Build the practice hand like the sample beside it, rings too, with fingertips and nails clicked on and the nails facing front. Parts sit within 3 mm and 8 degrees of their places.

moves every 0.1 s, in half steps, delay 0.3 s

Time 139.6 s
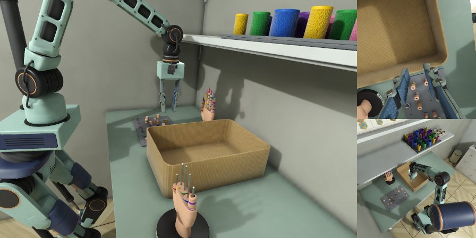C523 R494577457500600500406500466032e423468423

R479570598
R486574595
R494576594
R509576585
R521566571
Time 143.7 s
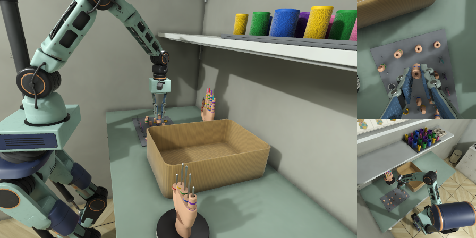C523 R482597489501600501406501466019e435476439

R520438398
R528446394
R530454392
R533462391
R535466389
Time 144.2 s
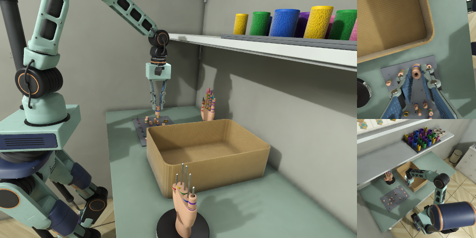C523 R483577463500600501406501465019e417464426

R537472390
R535476387
R536480383e514510460
R536484383
R535488383500502500500
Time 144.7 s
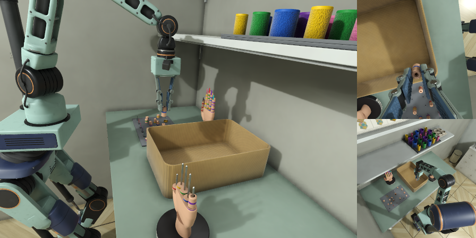C523 R494566430500600501406500465019e413463418

R534490385
R533492380
R533494382498500499500
R530496384
R528500383
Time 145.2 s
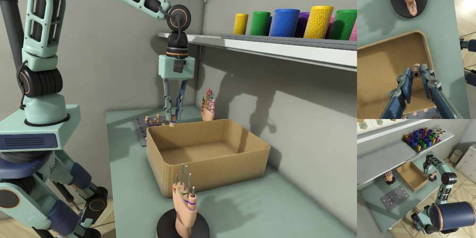C523 R504563397500600501406500466019e419468406

R527502381
R526504385
R522506392
R519510404
R512512431
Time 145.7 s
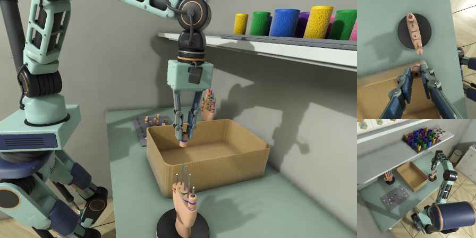C523 R511563365500600501406500466019e429479392

R507512456
R503506480
R502502494
hold
hold
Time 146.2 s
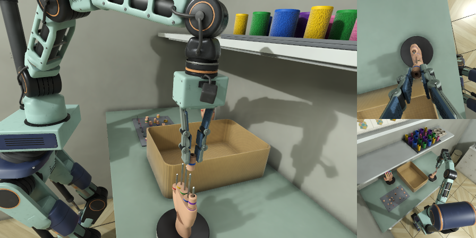C523 R514565348500600500406500466019e434488384

hold
R498508501501500496500
R498516501503500495500
R498520499503500495500
R500526500
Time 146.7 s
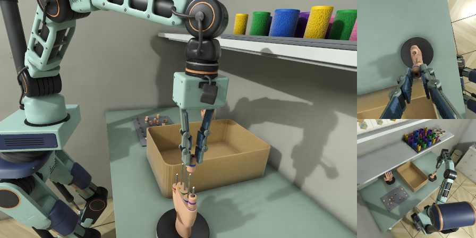C523 R514566348501600500406501466019e434487384

R500540500
R500552500
R500560500
R500558500
R500546500
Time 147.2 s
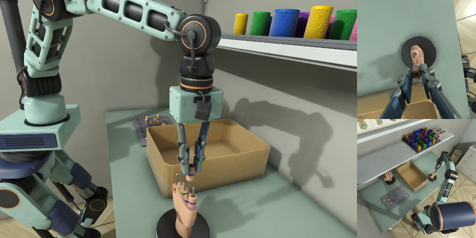C523 R514576348503600502406504466019e433488382

R502532501
R502514501
R499504502
hold
hold
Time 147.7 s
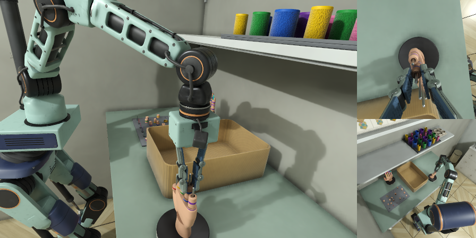C523 R514586348503600502406504466019e435490381

R502500501500500500513
hold
hold
hold
hold
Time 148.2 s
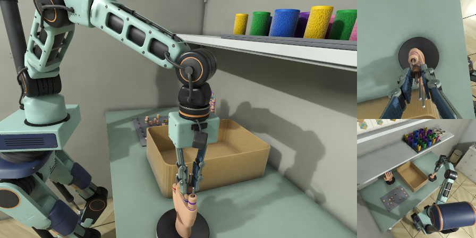C523 R514586348504600501406504466026e435490381

hold
R498480499
R498460501
R496442514
R492436529
R481436559499502502500
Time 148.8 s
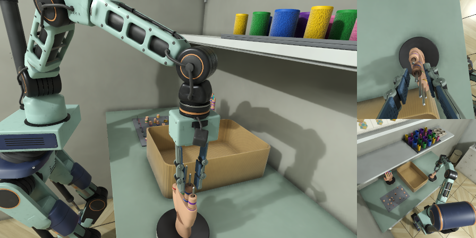C523 R514584348504600502406504466032e434490381

R471444588499506502500
R468456607500510500500
R464468615499514502500
R464478617501516502500
R465486619501516502500
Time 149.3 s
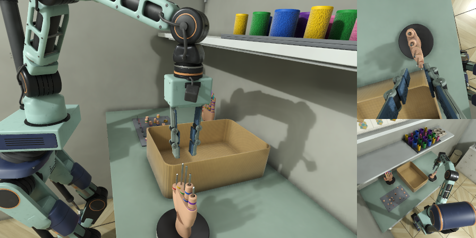C523 R508567367504600501405504470032e425476393

R465492617501516502500
R467496618501516502500
R469502618501516502500
R469506618499514502500
R469512618500514500500
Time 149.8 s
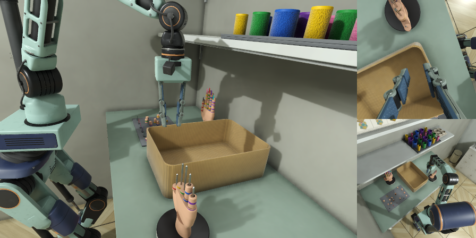C523 R499563399503600500401503485032e414465410

R471516619502516501500
R476522618501516502500
R480526617501516502500
R482534615502516501500
R485542614502516501500
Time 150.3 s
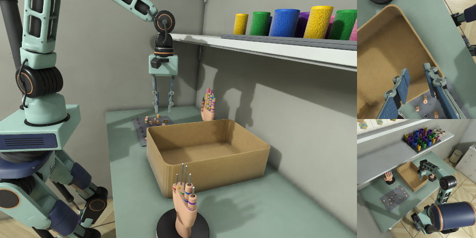C523 R490567432502600500400502500032e409462420

R490550611502516501500e545516516
R497556609502516501500
R504566602502514501500
R512576596500514500500
R520588584502516501500
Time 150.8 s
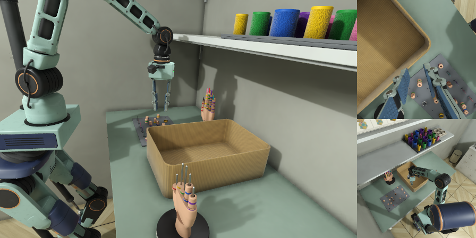C523 R487579463501600500401501515032e419465426

R527592571502514499500
R533590554502508499500
R535584540501504498500
R527566522
R516542508
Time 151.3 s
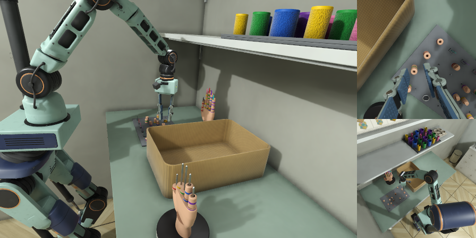C523 R492603485499600500404499527032e440480438

R508518500502500499500
R504506499
hold
hold
R499514498
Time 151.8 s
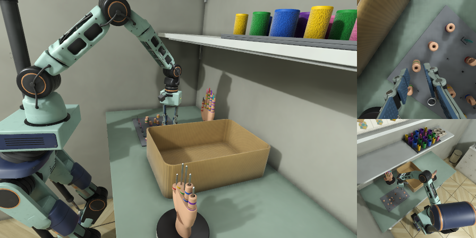C523 R496613488500600500404500528032e447487442

R497530497
R498536499
R500528500
R500516500
hold
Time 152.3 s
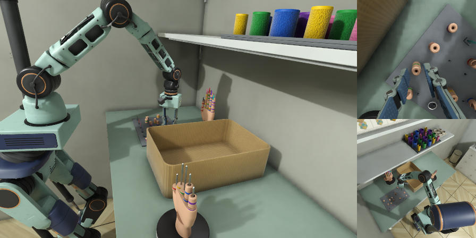C523 R496618488500600500404500528032e448489443

hold
hold
R500500500500500500468
hold
hold
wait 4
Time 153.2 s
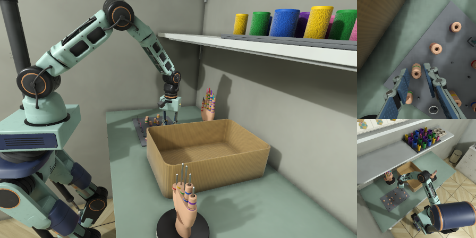C523 R496620488500600500404500528032e449490443

hold
hold
hold
hold
hold
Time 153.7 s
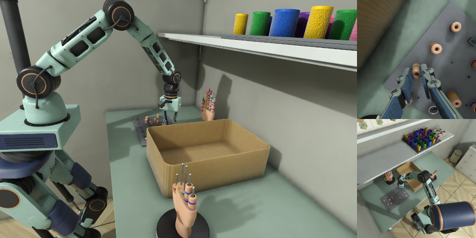C523 R496620488500600500404500528019e449490443

R500484500
R498468499
R488456497
R477448494
R466428487500498500500
R458410479499494502500
R456400464499490502500
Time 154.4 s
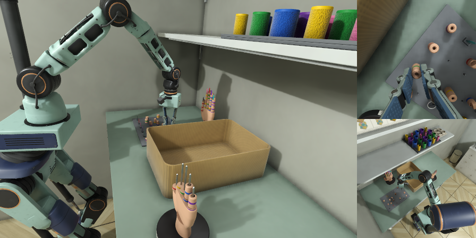C523 R494613487500600501404500528019e444484441

R464402449499488502500
R477408430499486502500
R489418416499484504500
R502430403499484504500
R511440395499484502500
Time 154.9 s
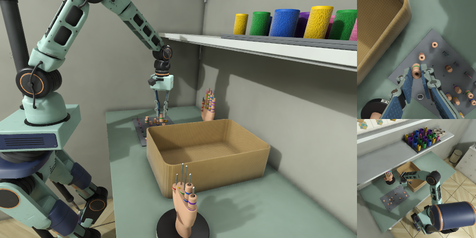C523 R485590479501600501402501521019e428470433

R518450389498484501500
R523458388498484501500
R527468387500484500500
R528472385500484500500
R528478383498484499500
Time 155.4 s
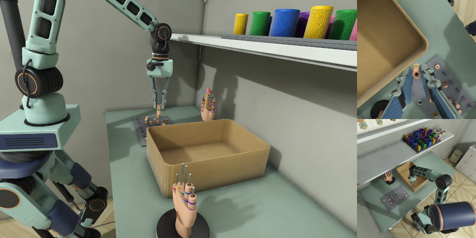C523 R486571450500600500400500504019e411462422

R532482386498484499500
R532484384498484499500
R533488382500484500500
R532490384500484500500
R534492385498486499500e528524449
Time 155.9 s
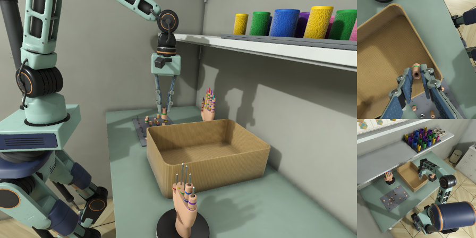C523 R494564422500600501400500490019e411463416

R532494384498486499500
R533496382498484499500
R533498382498484499500
R532502386498488499500
R528504394500492500500
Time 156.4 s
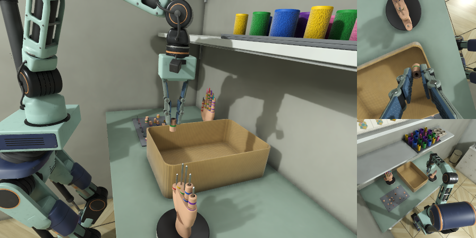C523 R503561389500600501403500476019e419469403

R525506405
R518510432499498498500
R511510457
R505506481
hold
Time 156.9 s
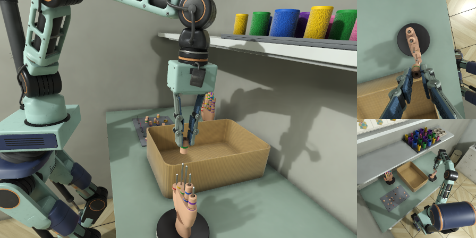C523 R511562357499600501406500466019e430483387

hold
hold
hold
hold
R499510502
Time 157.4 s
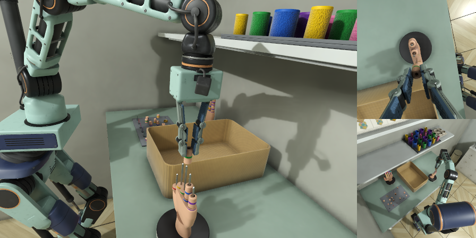C523 R512563353500600500406500466019e431484386

R498520501
R498526501
R500530500
R502544501
R502554501
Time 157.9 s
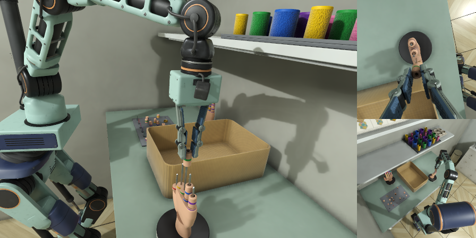C523 R512567354500600500406500466019e431484386

R499560502
R499558502
R500544500
R502530501
R500514500
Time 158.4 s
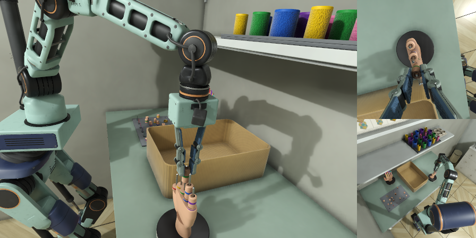C523 R512581354500600500406500466019e433487384

hold
hold
R500500500500500500513
hold
hold
hold
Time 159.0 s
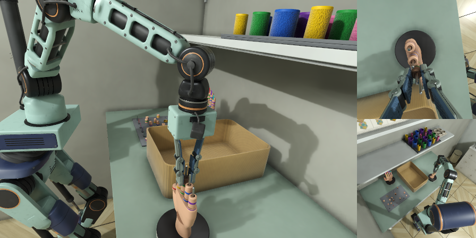C523 R512585354500600500406500466019e434488383

hold
hold
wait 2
R500478500
R501456502
R500436515
